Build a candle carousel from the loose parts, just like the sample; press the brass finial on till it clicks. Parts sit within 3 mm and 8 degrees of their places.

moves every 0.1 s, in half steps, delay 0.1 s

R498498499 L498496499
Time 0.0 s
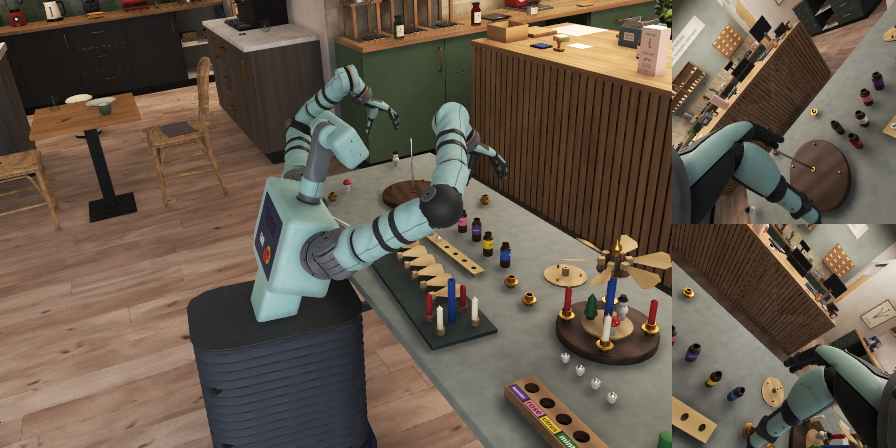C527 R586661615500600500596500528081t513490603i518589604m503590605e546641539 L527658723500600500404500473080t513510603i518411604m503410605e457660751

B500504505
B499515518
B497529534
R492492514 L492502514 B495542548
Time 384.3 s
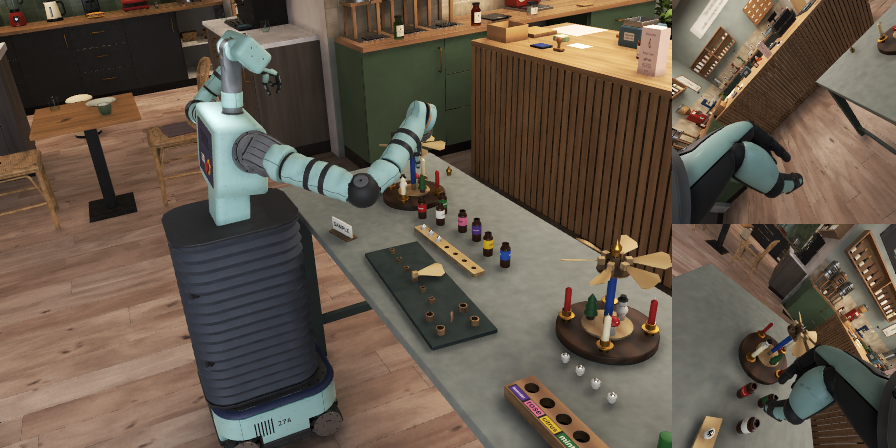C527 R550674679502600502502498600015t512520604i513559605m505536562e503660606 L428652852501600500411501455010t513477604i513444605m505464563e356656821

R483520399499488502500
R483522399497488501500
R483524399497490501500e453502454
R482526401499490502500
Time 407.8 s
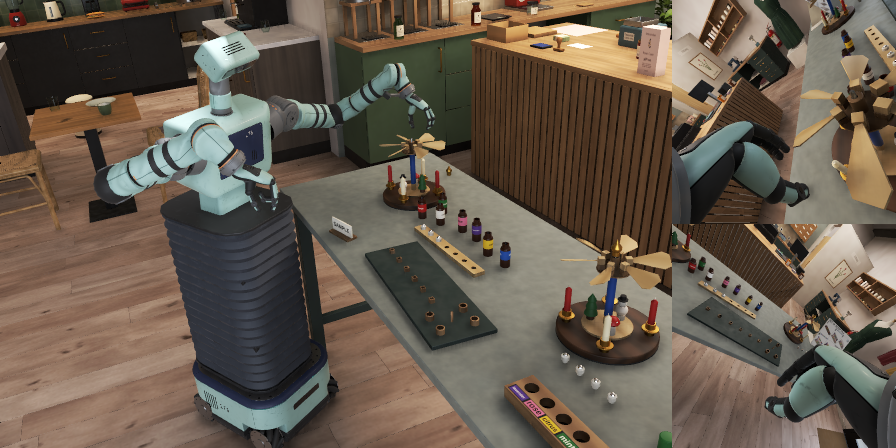C527 R451645565500600500600500494010t513524604i512555606m506537562e362628580 L567679774499600500410499544046t513490605i518430605m503431606e488671806

L569574515501490498500t500496500i500505500
L567574514501490498500t500501500i500501500m500502500
L564576514499488497500t500494499i500503499m500502499
L563580513499488497500t500499500i500502500m500501500
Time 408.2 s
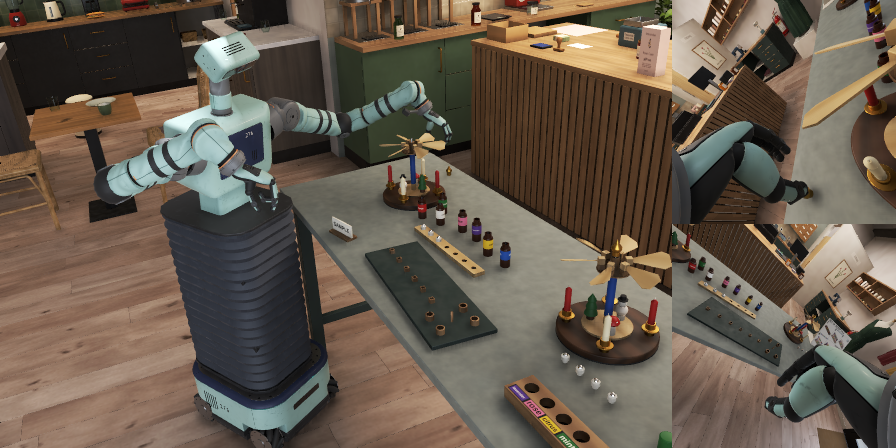C527 R451645565500600500600500494010t513524604i512555606m506537562e362628580 L583696777499600499407499537039t513487605i518435605m503435605e494677797

L558582513502490497500t500497500m500502500
L546574510502490497500t500501500m500501500
L526554507501492498500m500499500
L510532504m500499500
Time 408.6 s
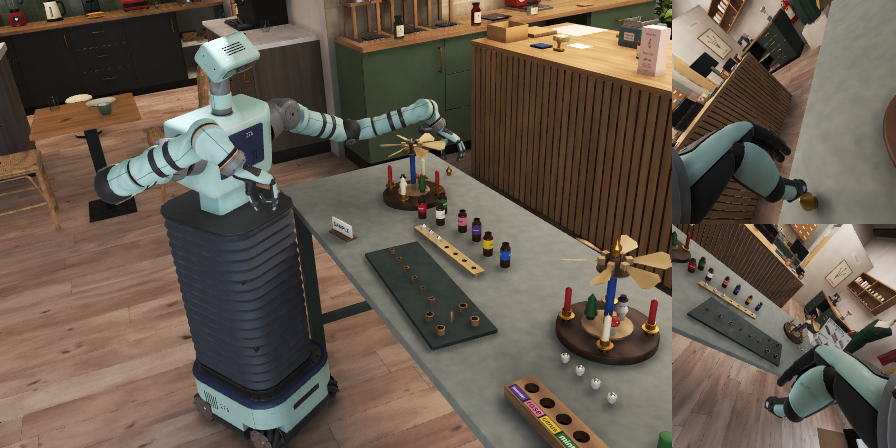C527 R451645565500600500600500494010t513524604i512555606m506537562e362628580 L593714779499600500405499531036t513485604i518437605m503436605e500680789

L502510501
L497500501
hold
hold
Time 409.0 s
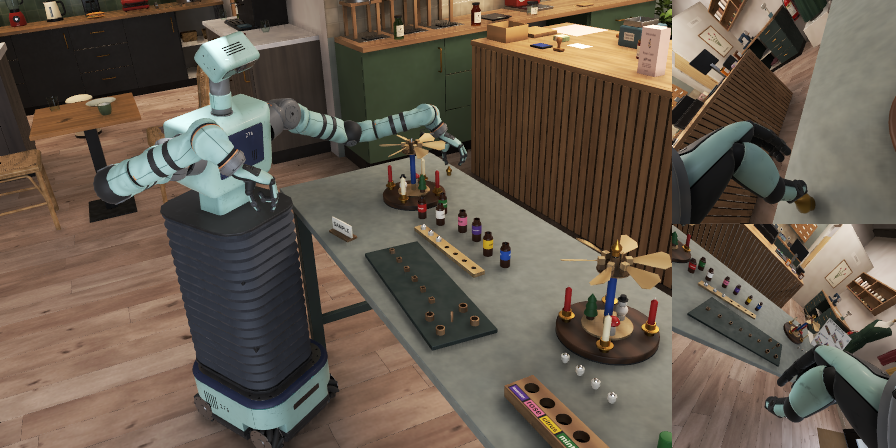C527 R451645565500600500600500494010t513524604i512555606m506537562e362628580 L593715779500600500405500530036t513486604i518437605m503436605e500680788

hold
hold
Lt500499500
L498496499
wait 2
L493492512
L486488526
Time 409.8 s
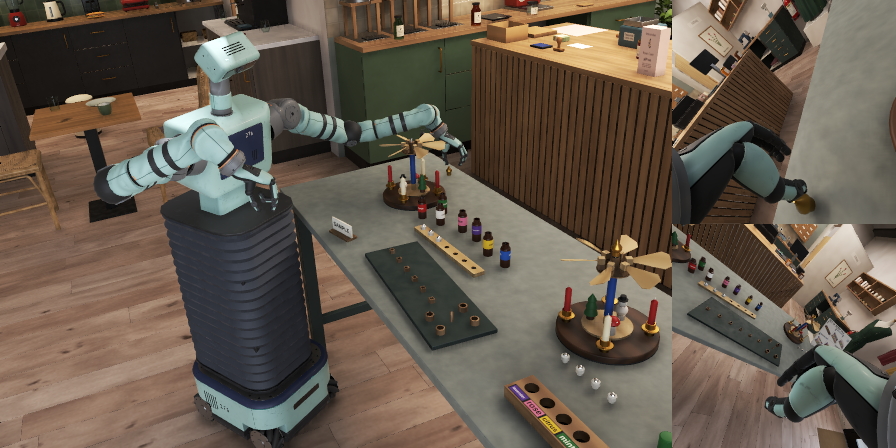C527 R451645565500600500600500494010t513524604i512555606m506537562e362628580 L593714780500600500405500530035t513485604i518437605m503436605e499680789

L483488534
L484492533500498500500
L491498522
L495504508
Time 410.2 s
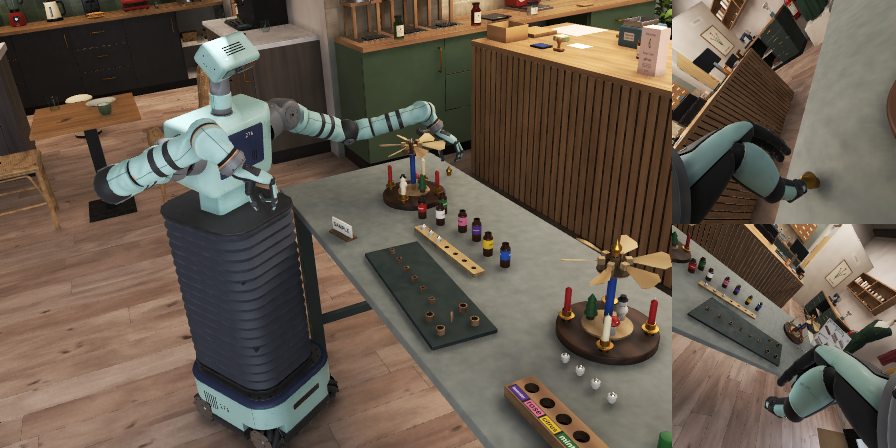C527 R451645565500600500600500494010t513524604i512555606m506537562e362628580 L590713787500600500404500530035t513485604i518437605m503436605e497680792

L497504501
L497500501
hold
hold
hold
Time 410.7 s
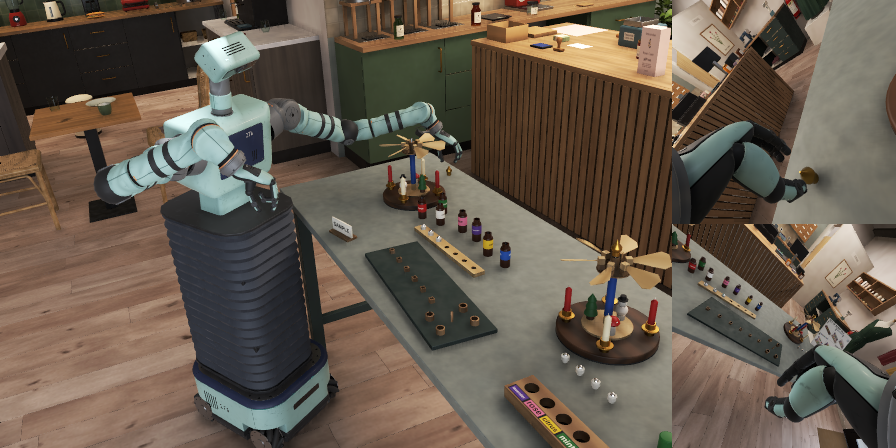C527 R451645565500600500600500494010t513524604i512555606m506537562e362628580 L590714787500600500404500530035t513485604i518437605m503436605e497680792

L499506502t500498500i500502500m500502500
L499520502t500495500i500503500
L497530501t500498500i500502500m500502500
L497534501t500498500i500502500
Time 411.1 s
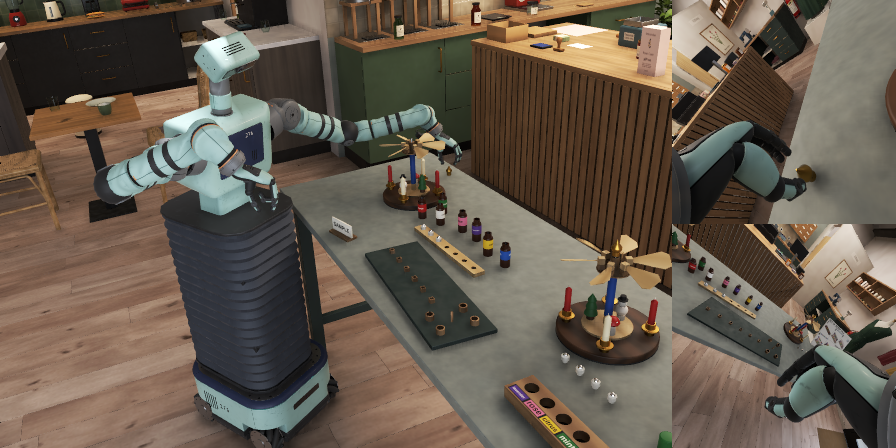C527 R451645565500600500600500494010t513524604i512555606m506537562e362628580 L590720787500600500404500530030t513482604i517439605m503438605e497681791

L497530501t500493499i500505499m500503499
L497520501t500499500i500501500m500501500
L497508501501500498500t500495499i500504499m500502499
Lt500502500i500499500m500501500
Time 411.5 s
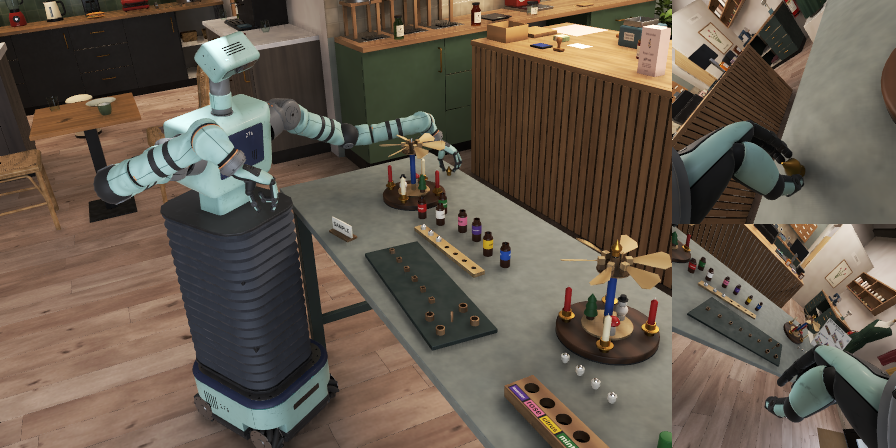C527 R451645565500600500600500494010t513524604i512555606m506537562e362628580 L590724787500600500404500530025t513479604i517442605m503440605e496683790

hold
Lt500500501i500500501m500501501
Lt500497501i500503501m500504501
hold
Lt500495500i500506500m500505500
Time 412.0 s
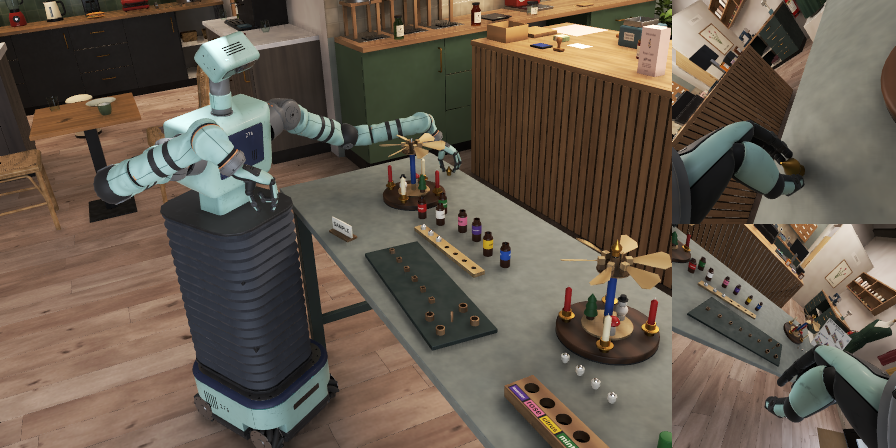C527 R451645565500600500600500494010t513524604i512555606m506537562e362628580 L590724787500600500405500530021t513477605i517444606m503443606e496683790

Lt500494500i500506500m500506500
Lt500499500i500502500m500506500
Li500501499m500506499
L497498501t500494498i500505498m500501499
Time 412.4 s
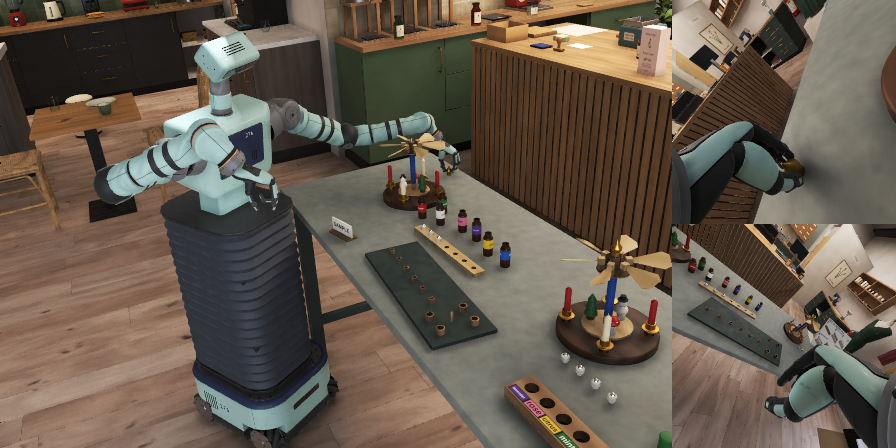C527 R451645565500600500600500494010t513524604i512555606m506537562e362628580 L590724787500600500405500530017t513478605i518446606m503449606e496683790

Lt501488497i500508498m500501499
Lt501485496i500509498m500501499
Lt501487497m500503499
hold
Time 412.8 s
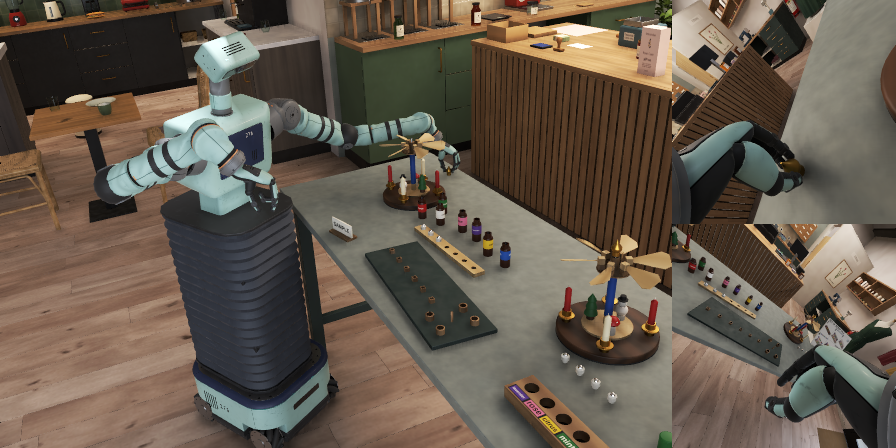C527 R451645565500600500600500494010t513524604i512555606m506537562e362628580 L590724787500600500404500530015t512475605i518447606m503448606e496683790

Li499509497
hold
hold
L497480501500502500500
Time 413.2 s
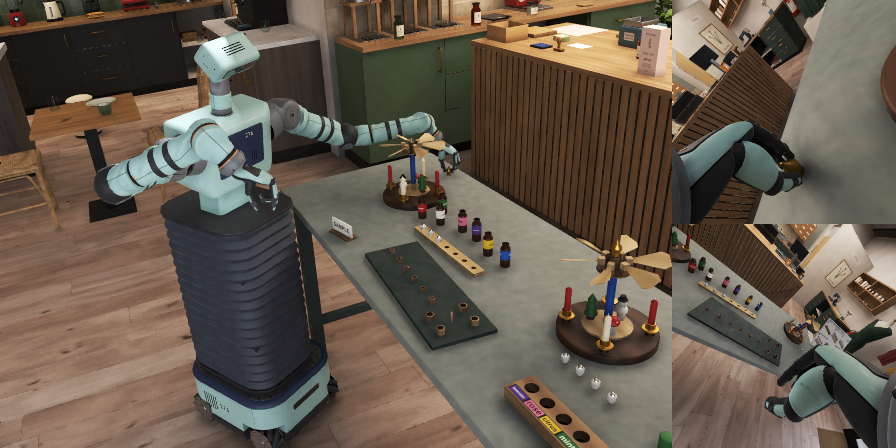C527 R451645565500600500600500494010t513524604i512555606m506537562e362628580 L590724787500600500404500530015t512475605i518447606m503448605e496683790

L497458501500506500500
L497430498498514499500e511478505
L494404494498520499500e515468507
L490396489500522500500t503486496i499510497m501504498
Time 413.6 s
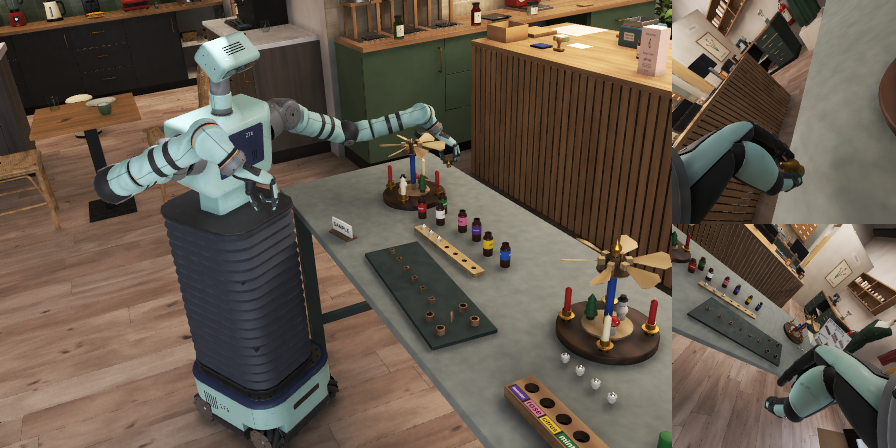C527 R451645565500600500600500494010t513524604i512555606m506537562e362628580 L590711787501600500408501539015t512475605i518447606m503448606e497679792

L486396484500524500500t503485495i499511497
L483398478500524500500t503484495m501505498
L478400472499524502500m500504498
L471404463499524502500i499512496
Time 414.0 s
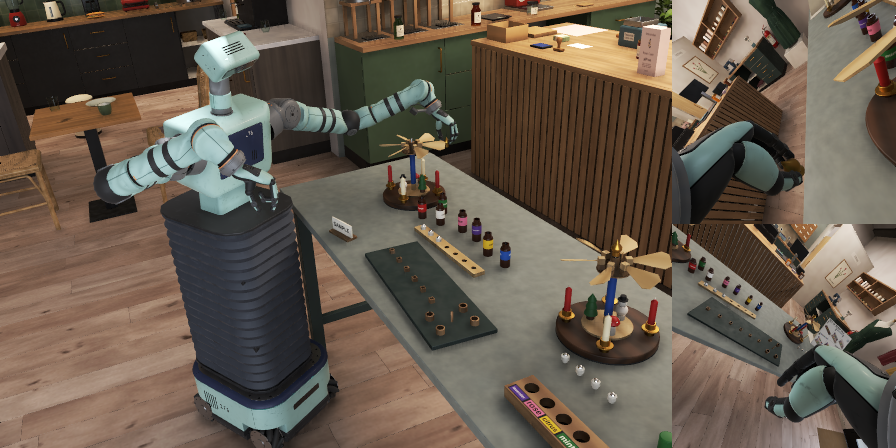C527 R451645565500600500600500494010t513524604i512555606m506537562e362628580 L587689782501600500416500555015t513475605i518447606m504448605e500670795

L467410458500524500500
L460416451500524500500
L455424444499522502500
L448434437499522502500
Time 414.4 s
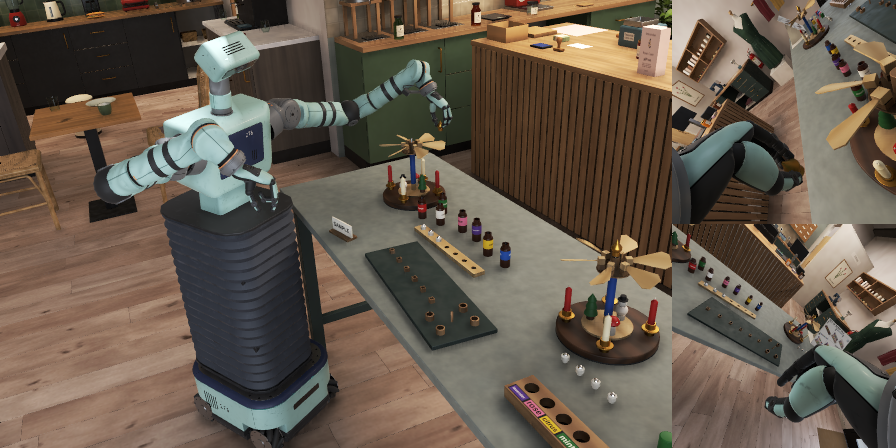C527 R451645565500600500600500494010t513524604i512555606m506537562e362628580 L579671771501600500427500569014t513475605i518447606m503448605e500662798

L443444433499524502500e501482506
L439458428497524501500
L435472426497524501500
L432490431498524503500
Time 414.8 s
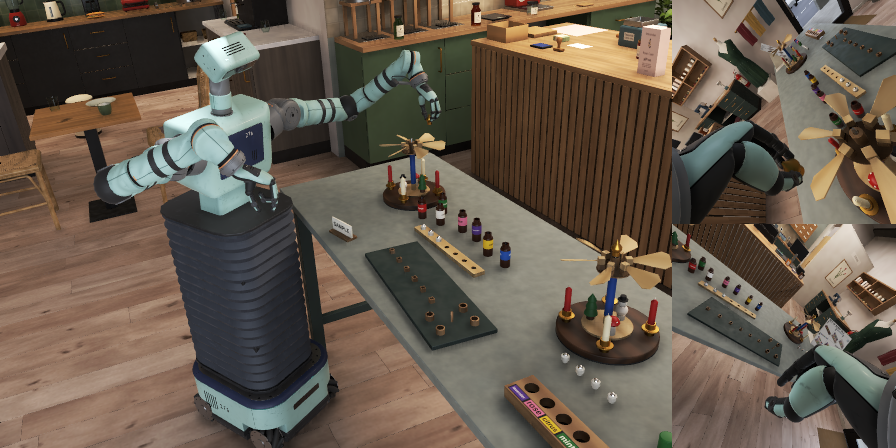C527 R451645565500600500600500494010t513524604i512555606m506537562e362628580 L566662755501600501441500580014t513475605i518447606m503448605e499659800

L433504441498522503500
L444514458499516502500e492522502
L458518473499512502500
L472518487499508502500
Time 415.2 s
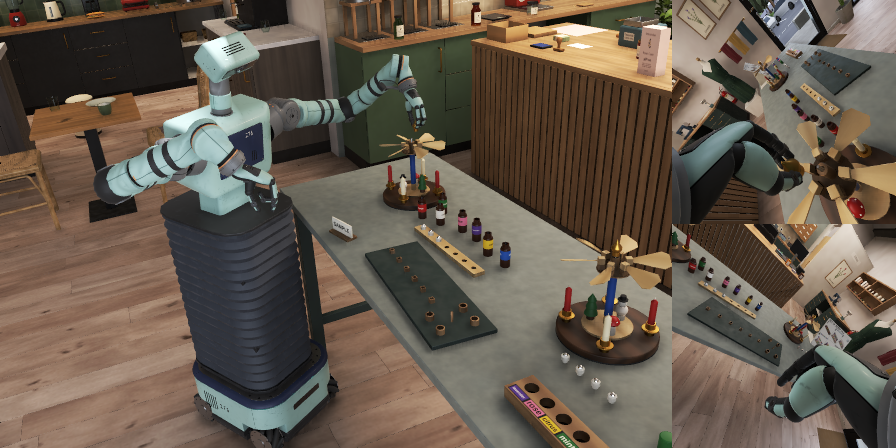C527 R451645565500600500600500494010t513524604i512555606m506537562e362628580 L555665745500600501452500588014t513475605i518447606m503448605e497663801

L482512496497506501500
L489504498
hold
hold
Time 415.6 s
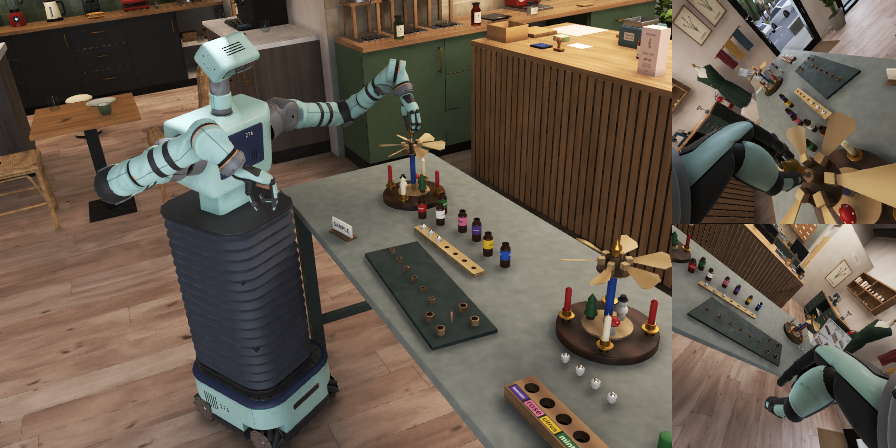C527 R451645565500600500600500494010t513524604i512555606m506537562e362628580 L553667745500600499454501589014t513475605i518447606m503448605e496665801

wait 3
L497500501
L498502503499500502500
L498504503497500501500
L496508502
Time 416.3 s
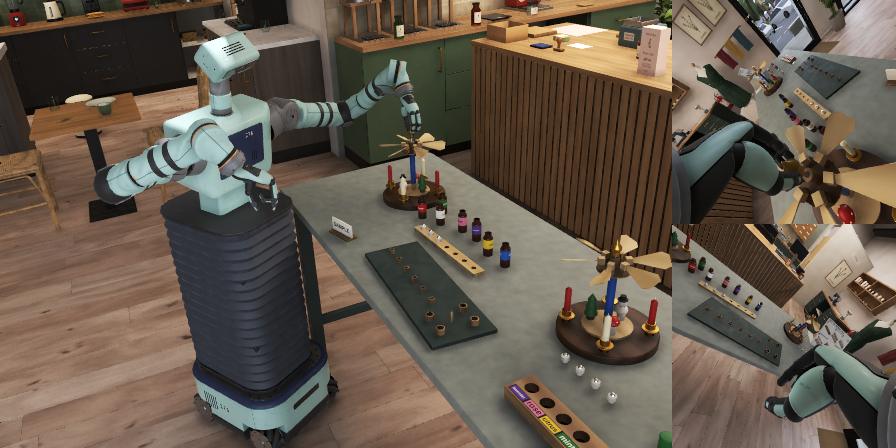C527 R451645565500600500600500494010t513524604i512555606m506537562e362628580 L553669745500600498454501589014t513475605i518447606m503448605e496666801

L497508501
L497508501
L497508501
L497506501
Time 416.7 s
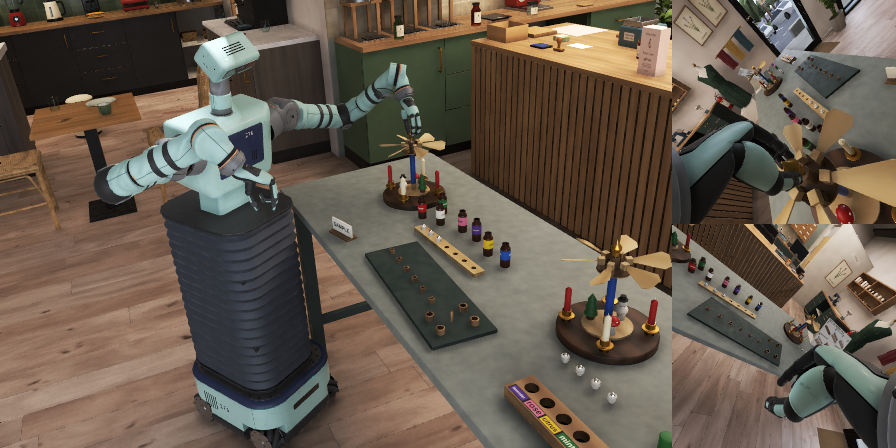C527 R451645565500600500600500494010t513524604i512555606m506537562e362628580 L553671745500600498454501589014t513475605i518447606m503448605e495668801

hold
Lt501484495m500503499
hold
hold
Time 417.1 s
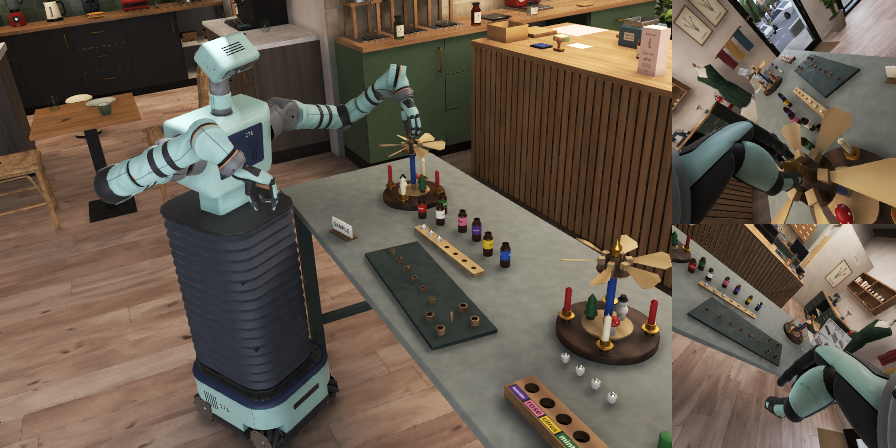C527 R451645565500600500600500494010t513524604i512555606m506537562e362628580 L553671745500600498454501589014t512475605i518447606m503448605e495669801

hold
Lt502487496i500510497
Lt501494499i500504499m500501500
Lt500501500i500499500m500499500
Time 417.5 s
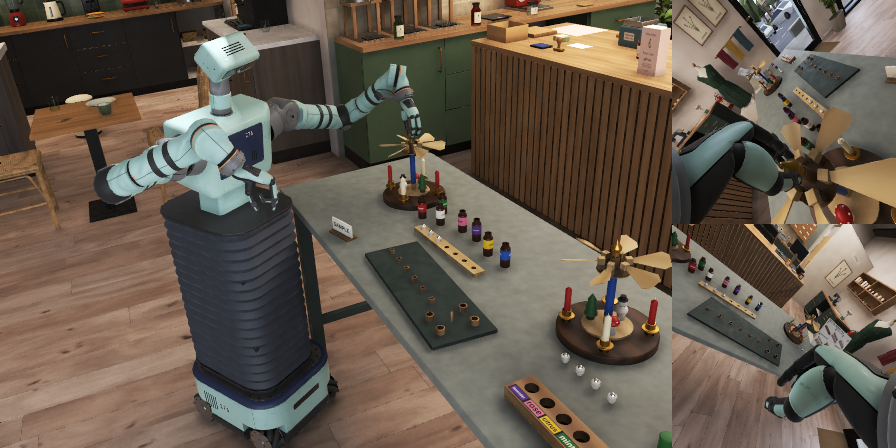C527 R451645565500600500600500494010t513524604i512555606m506537562e362628580 L553671745500600498454501589015t512475605i518447606m503448605e495669801

Lt500501500
Lt500502500i499498500m500498500
Lt500502500i500498500m500497500
Lt500504500i500495500m500495500
Lt501504500m500495500
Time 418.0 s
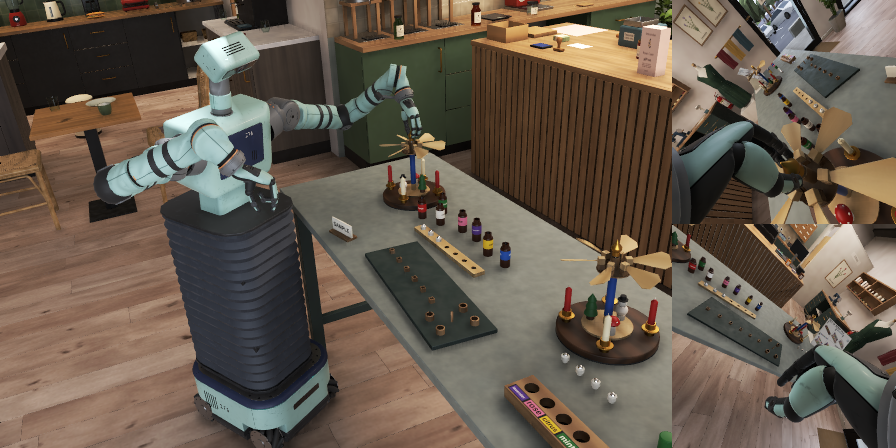C527 R451645565500600500600500494010t513524604i512555606m506537562e362628580 L553671745500600498454501589023t512479605i518442606m503443605e495669801

hold
Lt501501500i500499500
Li500500499
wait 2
L497488501m501500500
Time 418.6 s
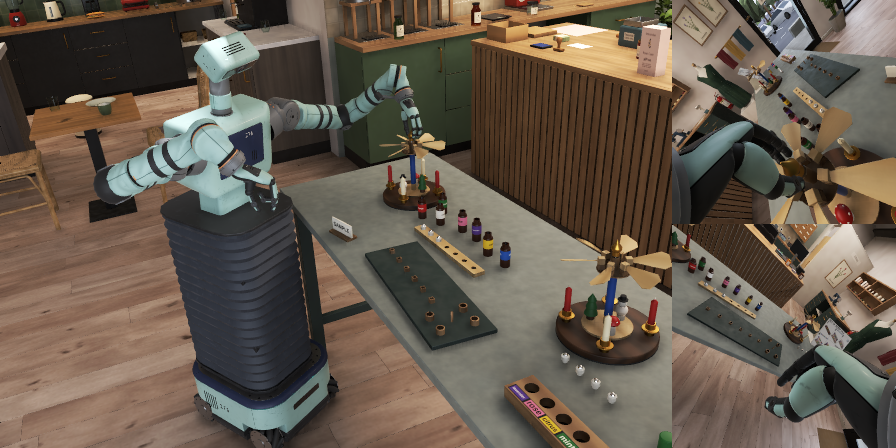C527 R451645565500600500600500494010t513524604i512555606m506537562e362628580 L553671745500600498454501589027t512481605i518441605m503441605e495669801

L497476501t500496500i500501500m501502500
L498472499t500493500i500505500m500506500
L498472499
L497480501t500494500i500505500m500506500
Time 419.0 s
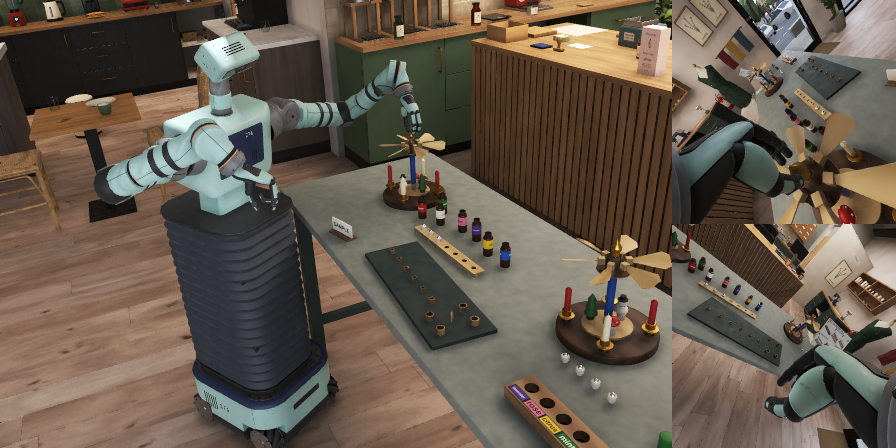C527 R451645565500600500600500494010t513524604i512555606m506537562e362628580 L553666745500600498454501589018t513476605i518444605m503445606e496664802

Lt500494500i500505500m500506500
L497504501t500494500i500505500m500506500
L497512501t500494499i500505500m500506499e500518493
L497516501t500494499i500505500m500506499
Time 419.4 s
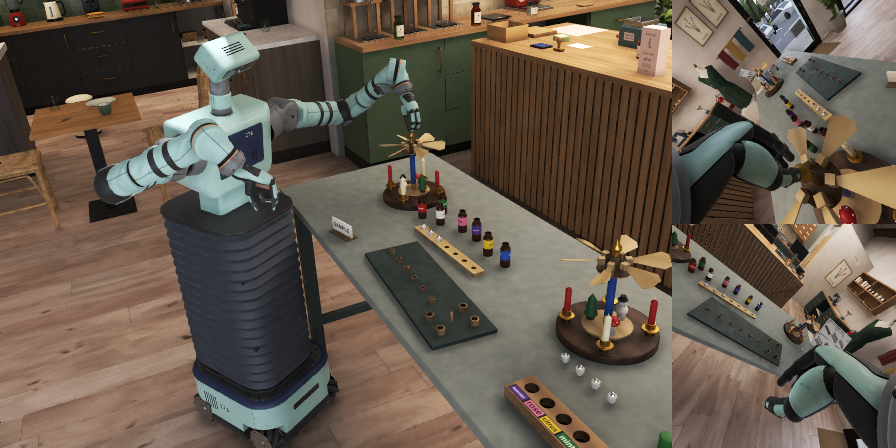C527 R451645565500600500600500494010t513524604i512555606m506537562e362628580 L552667745500600498454501589006t513469605i518449605m503452605e496666801

L499514502t500494500i500505500m500506500
L499516502t500499500i500505500m500501500
L500522500t501491497i500504498m501503498
L500526500
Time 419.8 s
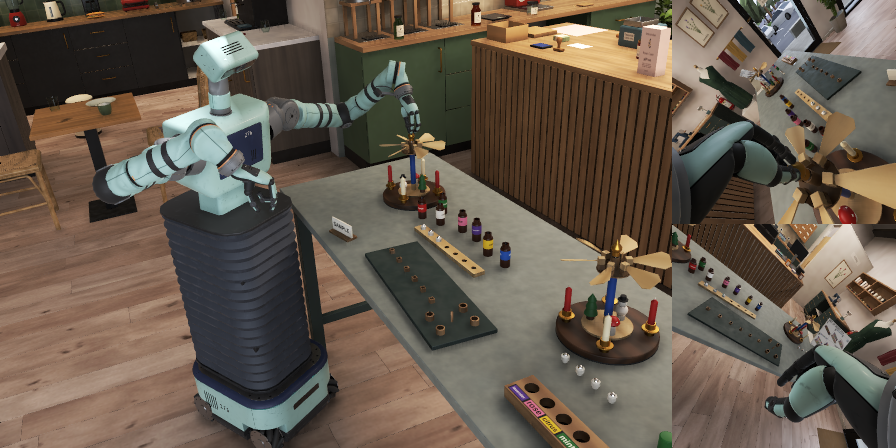C527 R451645565500600500600500494010t513524604i512555606m506537562e362628580 L552669744501600498454502589005t513471605i518453605m503452605e495667801

L501528503
L501526503
L499526502
hold
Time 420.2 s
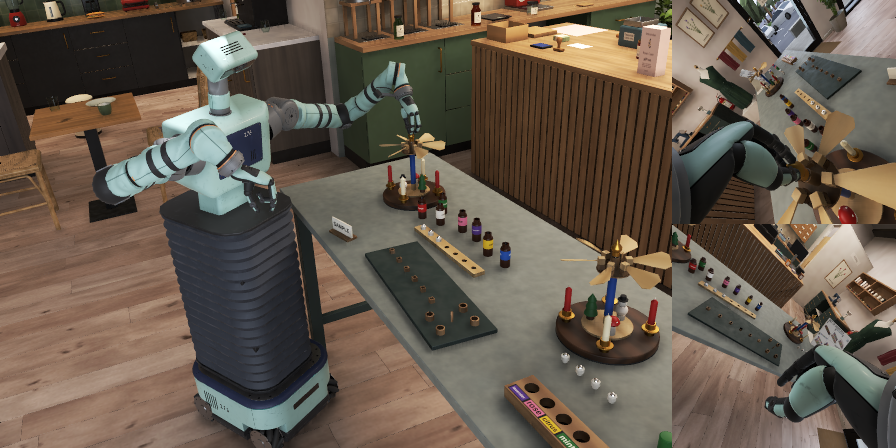C527 R451645565500600500600500494010t513524604i512555606m506537562e362628580 L552669744501600498454502589005t513470605i518453605m503452604e495668801

hold
L499490502t500494498i500502499m500502500
L499458502t500499500i500501500m500501500
L499442502t500502500i500499500m500498499e513458501
L496444502t500507501i500496501m500496500
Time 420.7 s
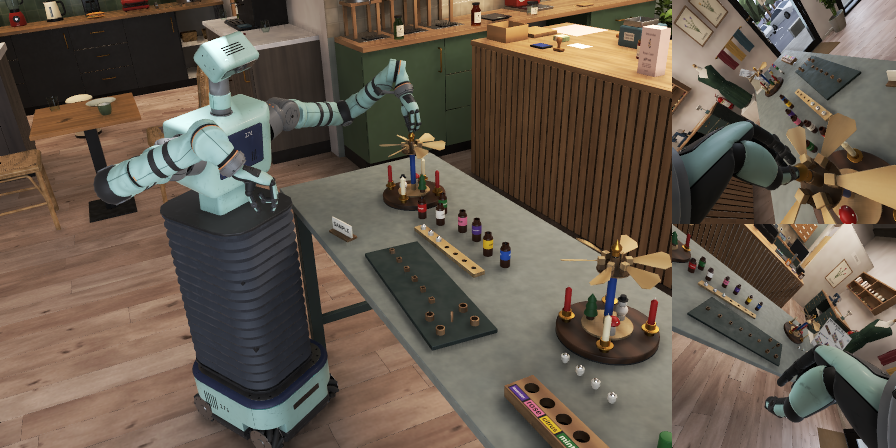C527 R452645565500600500600500494010t513524604i512555606m506537562e362628580 L553664744500600498454501589001t513468604i518454604m503453604e497661802

L495456497t500505500m500497501
L499470487500498500500i500497501m500497502
L509482468500496500500t500506499i500492500m500493501
L516488444501496498500t500511500i500487500m500488500
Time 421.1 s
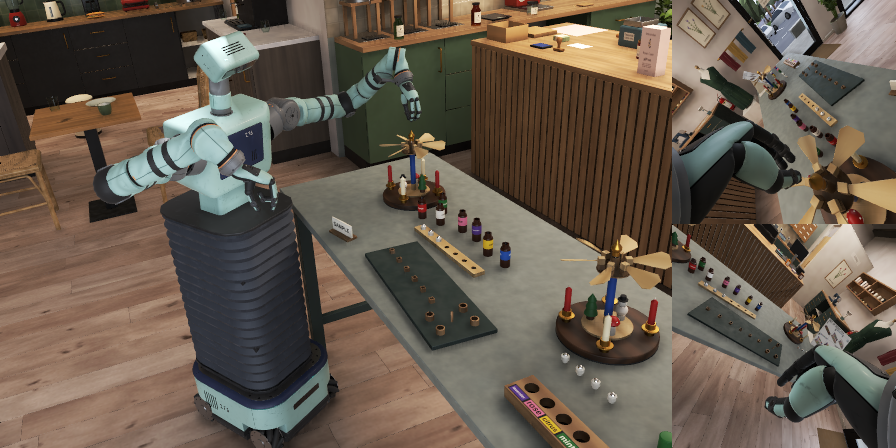C527 R451644565500600500600500494010t513524604i512555606m506537562e362628580 L553656742500600498453501588011t513473605i518450605m503449605e500655800

L522494424503494499500t500511500m500489500
L523498415501492498500e542476451
L518496426499494497500e537492452
L511496445498496499500
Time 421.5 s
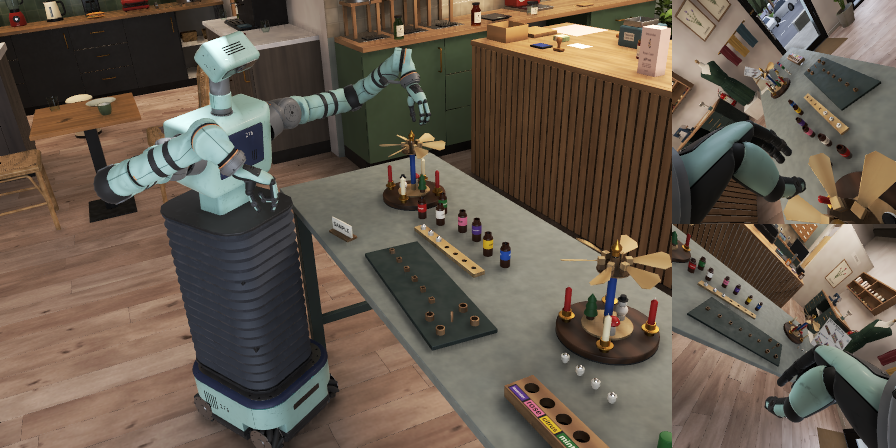C527 R451645565500600500600500494010t513524604i512555606m506537562e362628580 L558655726500600501449499586033t513484605i518438605m503438605e508649792

L505496473
L500498493
L497498501
hold
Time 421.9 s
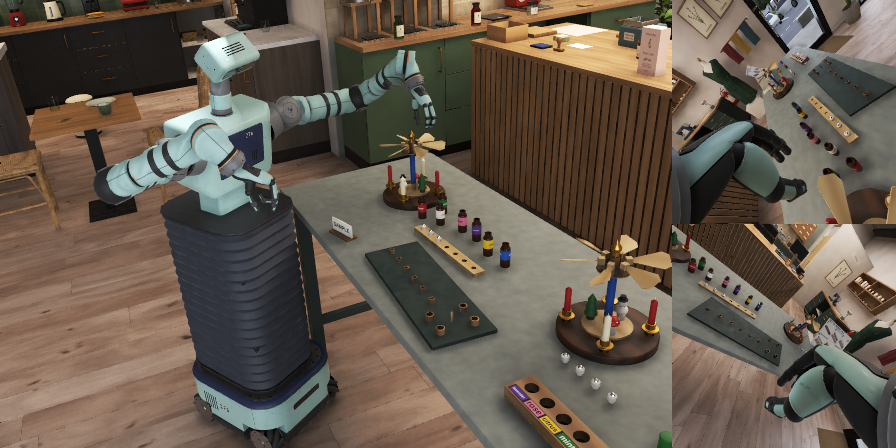C527 R451645565500600500600500494010t513524604i512555606m506537562e362628580 L560655721500600500448500585034t512485604i518437605m503437605e509649789

hold
hold
hold
L499500502
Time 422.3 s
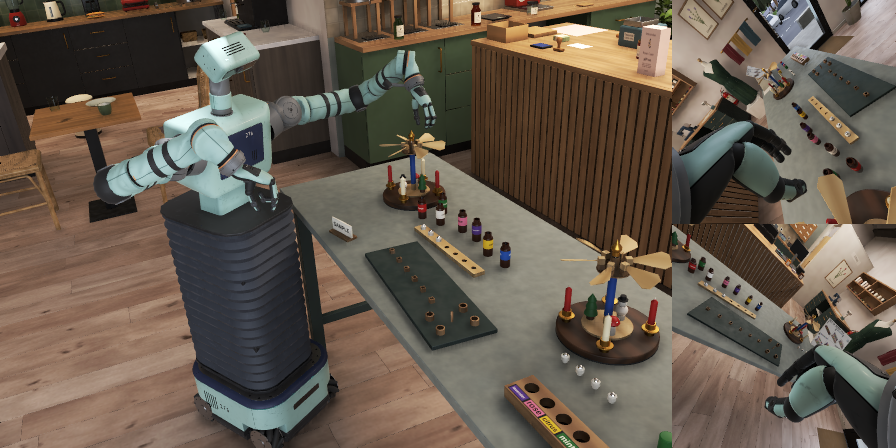C527 R451645565500600500600500494010t513524604i512555606m506537562e362628580 L560655720500600500448500585034t512485604i518437605m503437605e509649789

hold
hold
hold
hold
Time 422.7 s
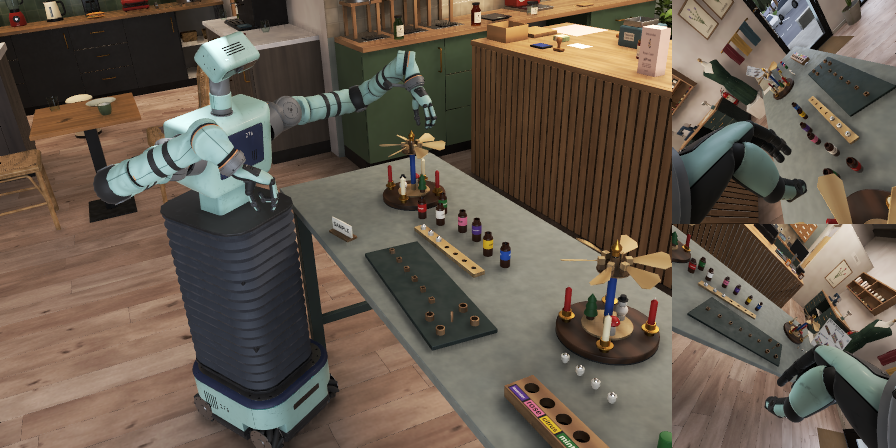C527 R451645565500600500600500494010t513524604i512555606m506537562e362628580 L560656721500600500448500585034t512485604i518437605m503437605e509649789

hold
hold
hold
hold
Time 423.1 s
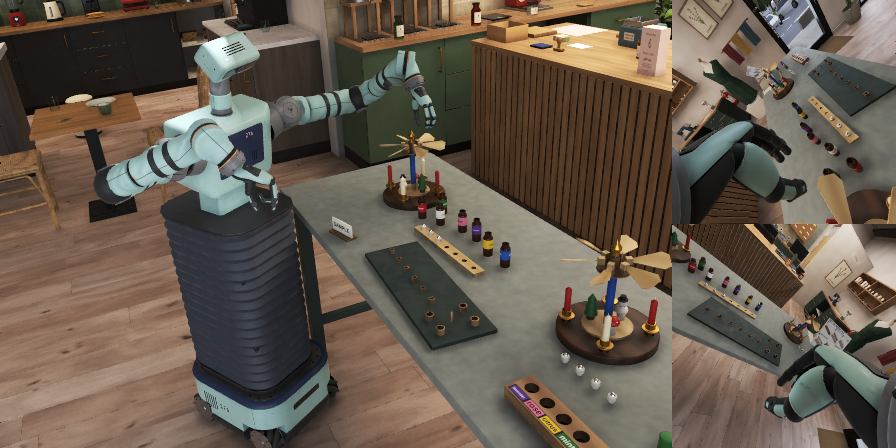C527 R451645565500600500600500494010t513524604i512555606m506537562e362628580 L560656721500600500448500585034t512485604i518437605m503437605e509649789

hold
hold
hold
hold
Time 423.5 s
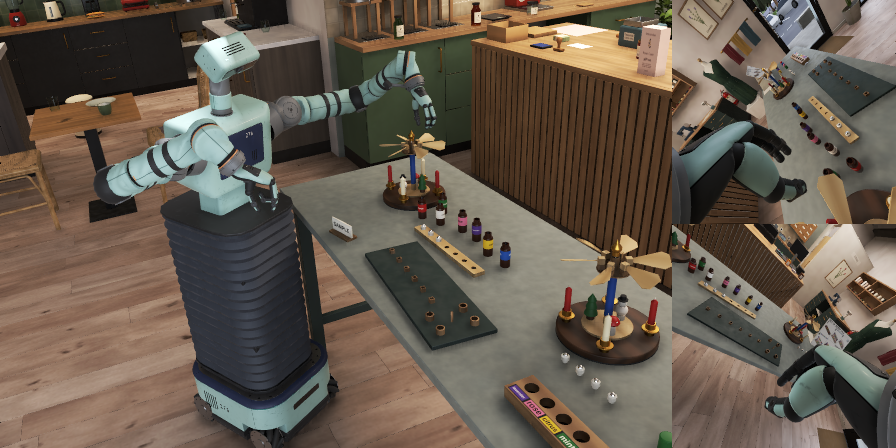C527 R451645565500600500600500494010t513524604i512555606m506537562e362628580 L560656721500600500448500585034t512485604i518437605m503437605e509649789

done
